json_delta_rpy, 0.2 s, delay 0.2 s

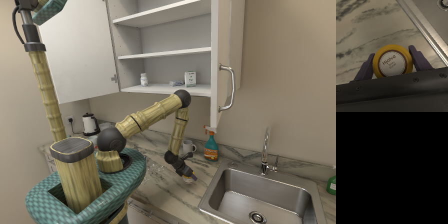R 448 -160 66, 54 -23 -81, -38 -92 0, 71. Camera -334 -549 743, 80 53 -29, 54 -84 -7

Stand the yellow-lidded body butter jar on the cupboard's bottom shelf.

{"arm": {"position": {"x": 8.1, "y": 12.7, "z": 45.1}, "rotation": {"roll": 0.0, "pitch": 0.3, "yaw": 1.7}, "grip": 0.53}}
